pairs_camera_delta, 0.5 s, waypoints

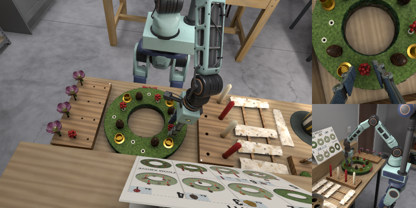R 66 92 742, -28 52 81, 7 -83 56, 46. Base. Camera 716, 7 -55 -83

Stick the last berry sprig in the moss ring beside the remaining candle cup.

position x=-45 y=-22 z=-43 rotation rx=-0.1 ry=+0.1 rz=-0.1 grip=+1
